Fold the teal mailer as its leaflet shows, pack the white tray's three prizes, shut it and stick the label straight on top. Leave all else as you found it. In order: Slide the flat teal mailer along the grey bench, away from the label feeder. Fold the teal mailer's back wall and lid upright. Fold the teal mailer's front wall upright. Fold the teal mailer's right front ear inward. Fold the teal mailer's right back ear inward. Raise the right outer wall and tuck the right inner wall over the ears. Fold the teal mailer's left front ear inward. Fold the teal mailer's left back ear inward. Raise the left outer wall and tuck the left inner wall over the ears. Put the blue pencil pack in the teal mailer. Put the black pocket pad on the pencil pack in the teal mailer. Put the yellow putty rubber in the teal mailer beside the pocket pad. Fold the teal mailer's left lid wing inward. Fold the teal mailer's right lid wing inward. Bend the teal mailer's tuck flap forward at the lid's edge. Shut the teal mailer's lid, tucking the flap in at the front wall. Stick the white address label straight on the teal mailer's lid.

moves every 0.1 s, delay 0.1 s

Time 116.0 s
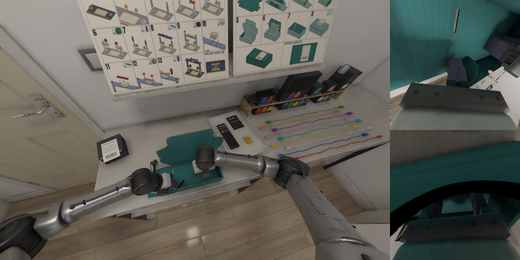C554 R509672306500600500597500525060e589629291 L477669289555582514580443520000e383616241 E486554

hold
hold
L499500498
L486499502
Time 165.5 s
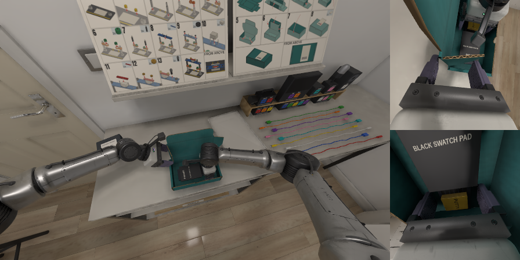C554 R513672309500600500476500597086e594622294 L469644313569570517524500403064e381587251 E486554

L467500490e481500476
L465500490e482500476
L475500493e488500483
hold
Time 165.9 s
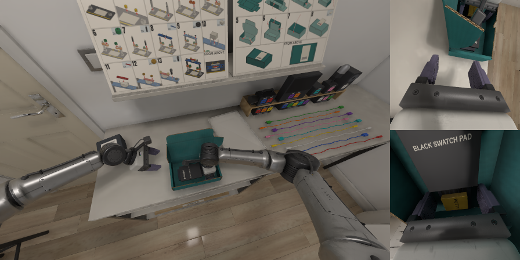C554 R513672309500600500476500597086e594622294 L456644309569570517524500403064e373587242 E486554

hold
hold
R500490497500499500474 L504503479498501508526
R501469497 L509506459497501515500
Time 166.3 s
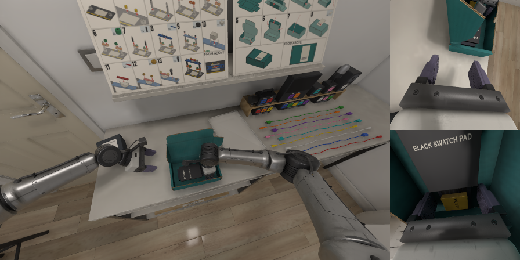C554 R513673309500600500476500597086e594622294 L454645308569570517524500403064e372587240 E486554

R501452498 L513507449496501518500
R505451500500500502500 L515507453496501518500
R515464503498500507460 L518506461495502519500e516475522
R527479506497501512463e541484488 L523506471495502519500
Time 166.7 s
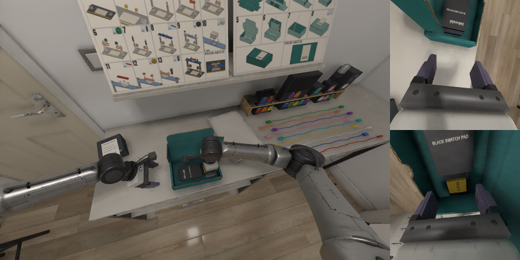C554 R514657308499600500475500597075e596616297 L458647291551585512523500403076e373577242 E486554

R537489508496501515500e552486478 L531506487496501519500
R541492509496501517500 L537506501496500519500
R542495510496501518500 L541504511496500518500
R541494510496501518500 L542504514496500518500
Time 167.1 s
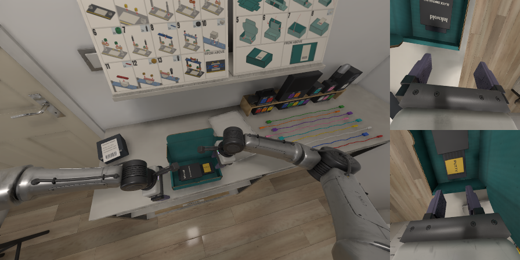C554 R527650311479598495476500597039e615610289 L470649284527596506521500402090e387569258 E486554

R537494513496501518500 L539505518496500517500
R531494517496501517500 L533507523497500515500
R519495526497501516500 L518510533498500509500
R507496535497500515500 L504513539499500504500e521509509
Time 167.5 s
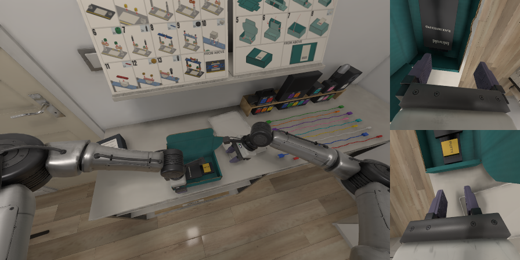C554 R542647316456589490478500598038e631605276 L486651292504600501521500402090e413568275 E486554

R495497544497500513500 L496509529
R489496549497500512500
R487496551498500512500 L500501501
R488497547498500511500
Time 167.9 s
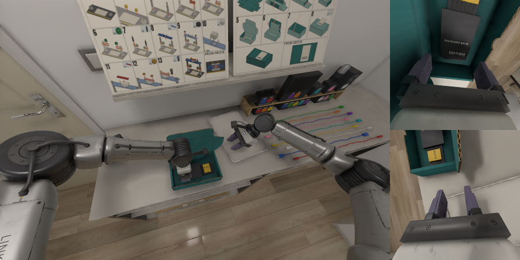C554 R543646333439578486478500598038e627608280 L487655303500600500521500402090e419571277 E486554

R491497531499501507500
R496499512
R500501500500500500500 L500500499
hold
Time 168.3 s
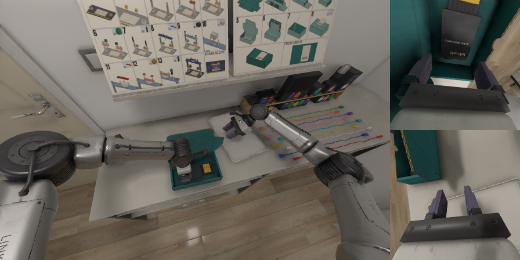C554 R539644346431571485478500598038e618612286 L487655303500600500521500402090e419571277 E486554

R500500500
hold
hold
R495500500 L500518500
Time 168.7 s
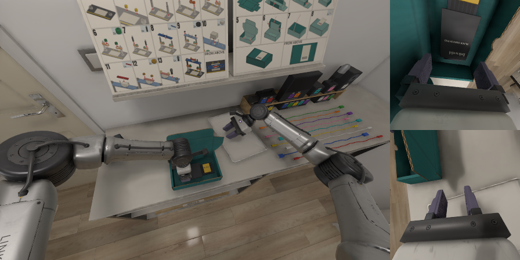C554 R539645346431571485478500598038e618612286 L487655303500600500521500402090e419571277 E486554

R490500499 L500535500
R483500497 L500543499
R479500493e495500504 L500537499e508523502
R484500487 L500529500e506516501
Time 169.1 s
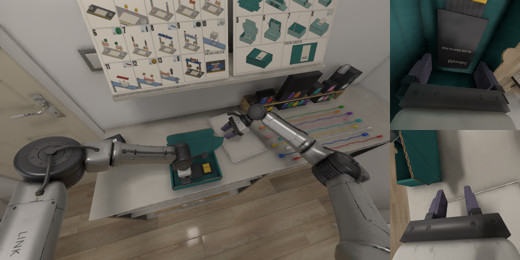C554 R535644345431571485478500598038e616612287 L487666303500600500521500402090e420579278 E486554

R493500481 L499520501
R499501477 L501511500
R499501477
R496500478
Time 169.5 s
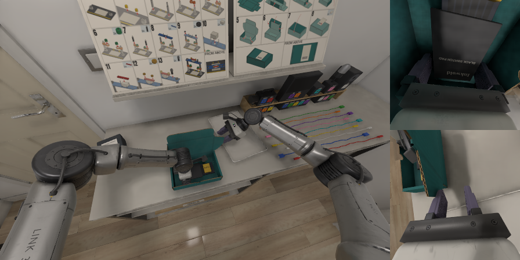C554 R531644339431571485478500598038e618612285 L487672303500600500521500402090e422582278 E486554

R489500479
R481500482
R479501486
R479501490
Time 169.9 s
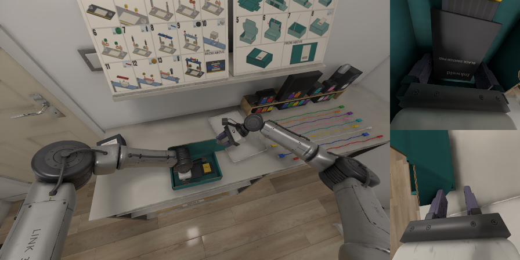C554 R528644331431571485478499598038e621613283 L487672303500600500522500402090e422582278 E486554

R477500493
R477500496
R476500495500500501487
R486501499
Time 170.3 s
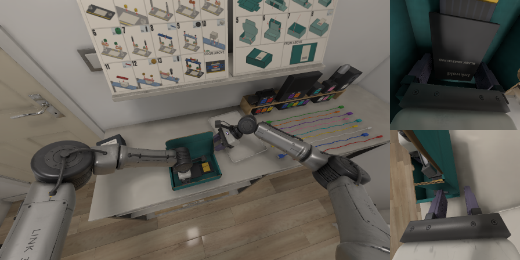C554 R520644328431571484478500597039e617614285 L486672303500600500522500402090e422582278 E486554

R495500502500501500474
R499500505
R499500505
hold
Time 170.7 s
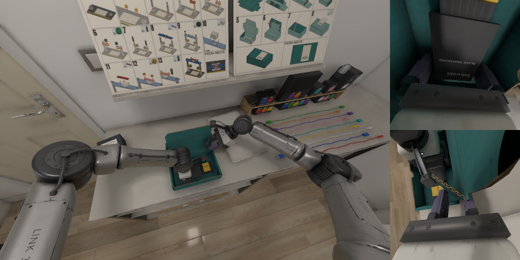C554 R517644329431571485478500598027e614615287 L486672303500600500522500402090e422583278 E486554

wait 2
R501501499500500500504
hold
R502501499500500500540
R502501497500500500540
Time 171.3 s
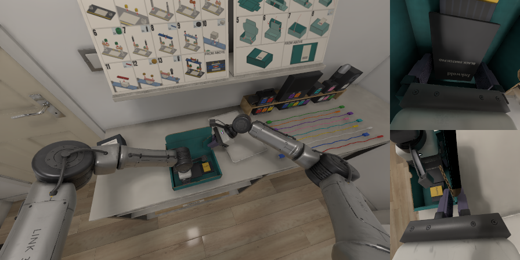C554 R516644330431571485478500598013e613616287 L486672303500600500522500402090e422583278 E486554

R502500494500500500540
R503500493500500500538
R505500493
R514501495
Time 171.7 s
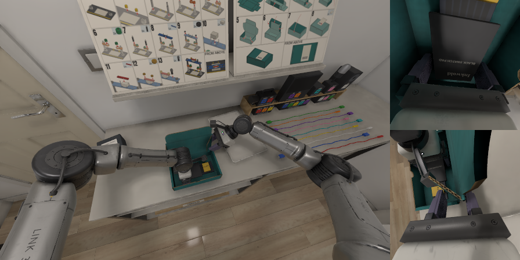C554 R517644329431571485478500598044e614615287 L486672303500600500522500402090e422582278 E486554

R524500497
R531500500e520490489
R531501502
R534501505
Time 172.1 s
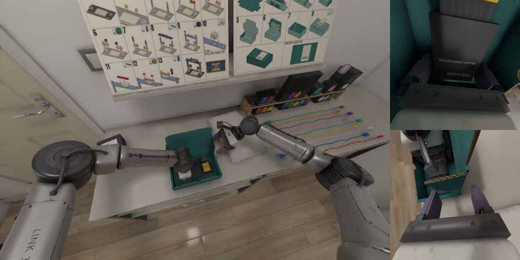C554 R525644328431570485478500598064e620613283 L486672303500600500522500402090e422582278 E486554

R536501506
R526500504
hold
hold
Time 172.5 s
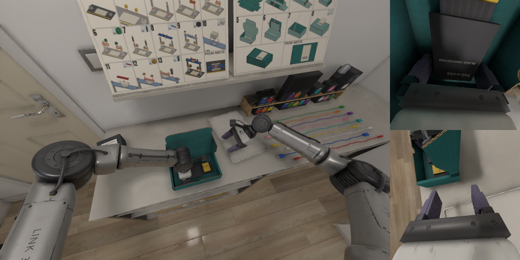C554 R537644330431570485478499598064e627610279 L486672303500600500522500402090e422582278 E486554

hold
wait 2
R502501498
hold
R502501498
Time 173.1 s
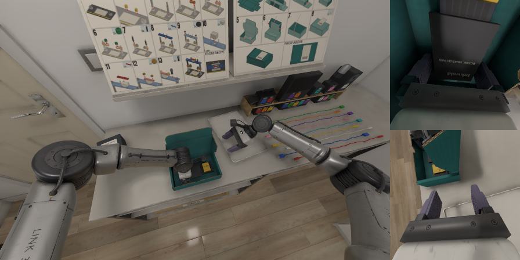C554 R537644330431570485478500598064e627610279 L486672303500600500522500402090e422583278 E486554

hold
hold
R498493501504501493482 L501492497
R495486503508501487500 L501472497
R492481505510501484500e496491509 L501455499e492469498
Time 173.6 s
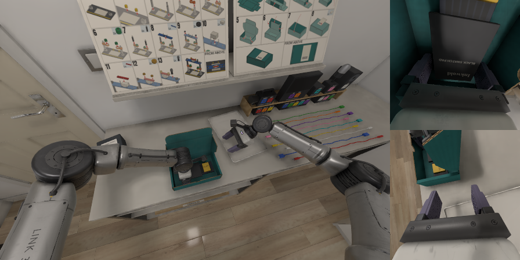C554 R537644330433573486478499598064e627609279 L486671303500600500522500402090e422582278 E486554

R492482507510502484500e490485516 L498453499500500500460e492466497
R492483506509502483500e488483518 L497465487500499500460
R494483506509501483500 L496481473500498500460
R493482505510501483500 L494494461500497500500
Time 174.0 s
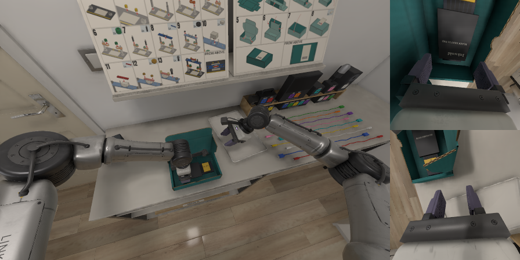C554 R534636333451587499479490597046e623604285 L486655301500600500522500402090e418570277 E486554

R492481506510501484500 L493500458499497500460
R493481506510502484500 L495502471499498500460
R494481506510502484500 L499501489500499500460
R493481506510501483500 L501500499500500500466
